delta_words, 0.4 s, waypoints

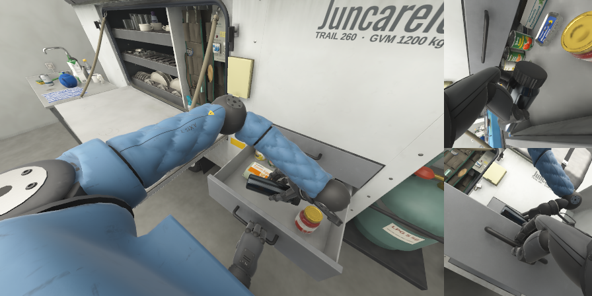R 106 556 203, 38 58 72, 38 -81 45, 0, tips 17 38 122, 24 54 123, 6 51 123, -13 50 119. L 193 480 305, -56 81 18, -41 -8 -91, 52, tips 17 -13 123, 27 -80 125, 6 -83 125, -15 -80 121. Head 38 42. Camera 1439, 0 66 75, 100 0 0

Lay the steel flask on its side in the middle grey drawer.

R up 4 near 1 tipaway 0 open 1t507537479i499485493m500496498r500493496 L right 1 down 84 near 1 tipaway 0 close 15t503458488i498527494m500513498r500508499
